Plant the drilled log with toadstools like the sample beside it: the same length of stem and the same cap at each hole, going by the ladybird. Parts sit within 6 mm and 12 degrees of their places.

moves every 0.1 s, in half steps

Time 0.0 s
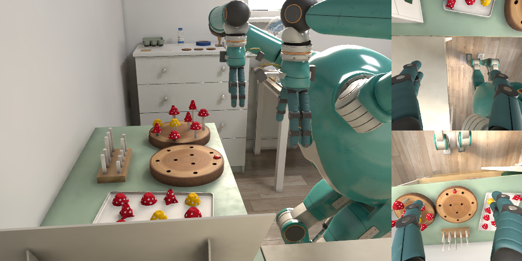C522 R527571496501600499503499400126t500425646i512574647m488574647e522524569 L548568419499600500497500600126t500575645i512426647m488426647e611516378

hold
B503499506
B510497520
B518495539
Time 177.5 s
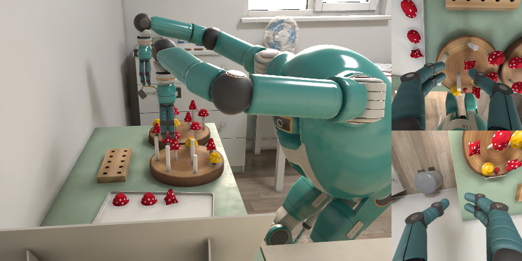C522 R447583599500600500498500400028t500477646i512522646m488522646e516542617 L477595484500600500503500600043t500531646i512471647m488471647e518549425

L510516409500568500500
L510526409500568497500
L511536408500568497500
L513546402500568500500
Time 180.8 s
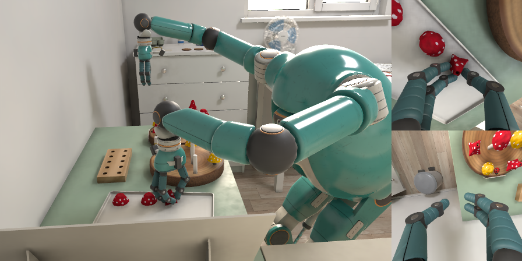C522 R447583599500600500498500400028t500477646i512522646m488522646e516542617 L481628445500600500579500561012t500517646i512481647m488495646e534568392

hold
L502486501
L504468505
L513444516500504500500
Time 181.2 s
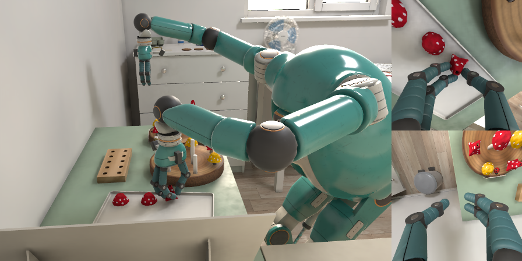C522 R447583599500600500498500400028t500477646i512522646m488522646e516542617 L482623446500600500579500561011t500516646i512481647m488495645e534566392

L527424531500510500500
L545414551500520500500
L557420565500526500500
L561440570500528500500
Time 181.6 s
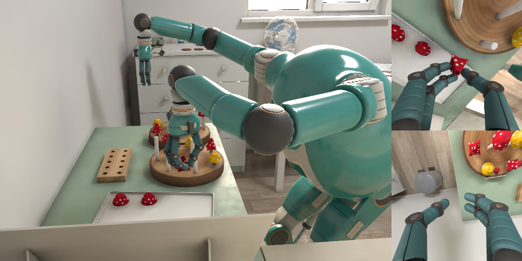C522 R447583599500600500498500400028t500477646i512522646m488522646e516542617 L492606457499600500588501548011t500516646i512481647m488495645e532559394

L557464565498526499500e483478525
L543488550500520497500e485488521
L527504531501510498500
L514506515501504498500
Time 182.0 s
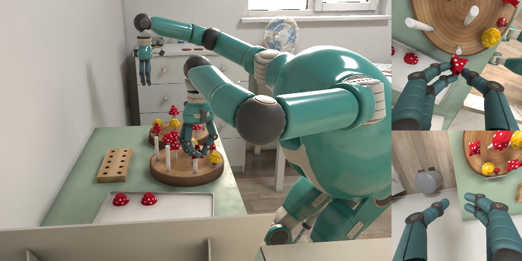C522 R447583599500600500498500400028t500477646i512522646m488522646e516543617 L500604466500600500593500537011t500516646i512481647m488495645e529556398

L504502505
hold
hold
hold
L498502503
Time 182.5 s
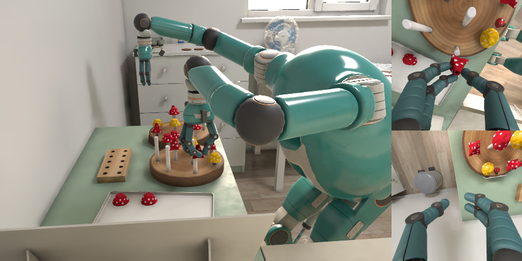C522 R447583599500600500498500400028t500477646i512522646m488522646e516543617 L500604467500600500593500537011t500516646i512481647m488495645e529556398

L495502507
L495500511
L495500511
L495502511
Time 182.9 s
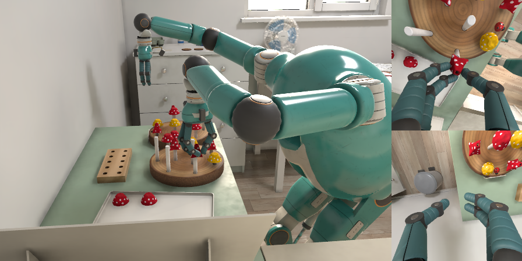C522 R447583599500600500498500400028t500477646i512522646m488522646e516543617 L499604469500600500593500537011t500516646i512481647m488495645e528556400

L495502511
L495502511
L496502509
L494504508
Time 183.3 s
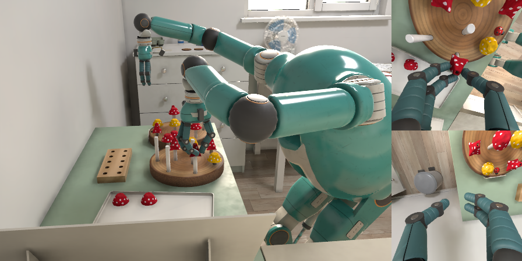C522 R447583599500600500498500400028t500477646i512522646m488522646e516543617 L498605471500600500593500537011t500516646i512481647m488495645e526556402

L497508505
L499510502
L500512500
L500512500
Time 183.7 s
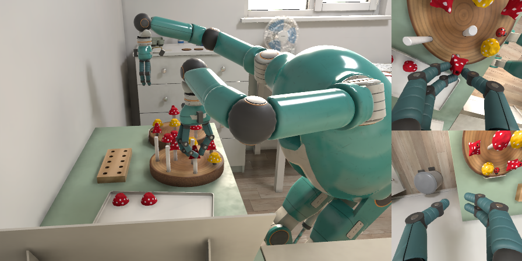C522 R447583599500600500498500400028t500477646i512522646m488522646e516543617 L498607471500600500593500537011t500516646i512481647m488495645e526557403

L500512500
L500512500
L500512500
L500512500
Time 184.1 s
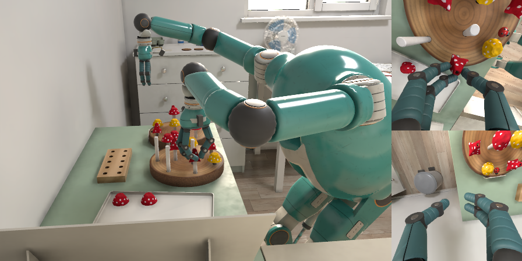C522 R447583599500600500498500400028t500477646i512522646m488522646e516543617 L498609471500600500593500537011t500516646i512481647m488495645e526559403

L500510500
hold
L500500500
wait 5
Lt500498499i500504499
Lt500499500i500501500
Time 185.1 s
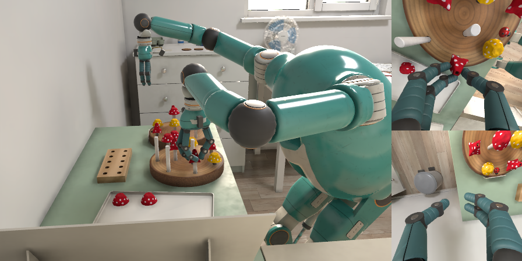C522 R447583599500600500498500400028t500477646i512522646m488522646e516543617 L498610472500600500593500537012t500516646i512481647m488495645e526559403

Lt500501500i500499500m500499500
Lt500502500i500498500m500497500
Lt500504500i500496500m500496500
Lt500505500i500495500m500494500
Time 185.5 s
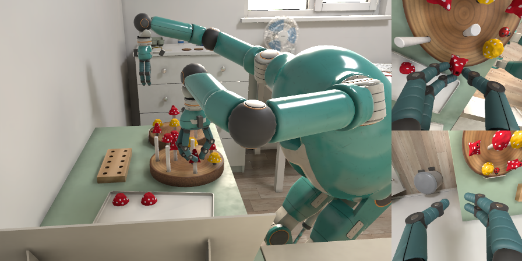C522 R447583599500600500498500400028t500477646i512522646m488522646e516543617 L498610472500600500593500537016t500519646i512478647m488493645e526559403

Lt500512500i500488500m500480501
Lt500517499i500484499m500476501
Lt500513499i500489499m500478501
Lt500507500i500496500
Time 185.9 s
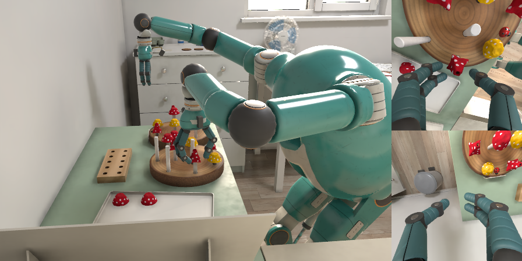C522 R447583599500600500498500400028t500477646i512522646m488522646e516543617 L498610472500600500593500537050t500534645i512464647m488471646e526559403

hold
Li500501500
L500496500
L497484498m500499500
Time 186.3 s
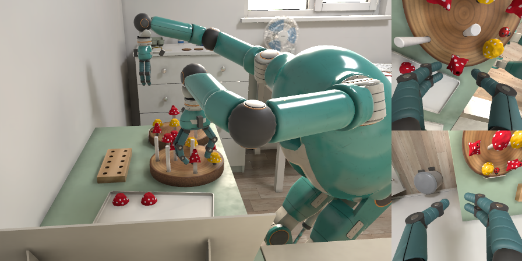C522 R447583599500600500498500400028t500477646i512522646m488522646e516543617 L498610472500600500593500537055t500536646i512464647m488465646e526559403

L492470494
L478452482
L462450471
L440478453
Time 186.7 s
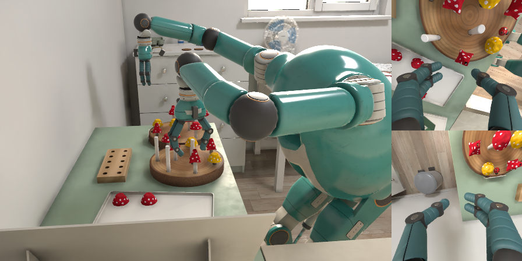C522 R447583599500600500498500400028t500477646i512522646m488522646e516543617 L493601468500600500593500537055t500537646i512465647m488465646e526555402

L425516443
L419548438
L418564440
L422566443
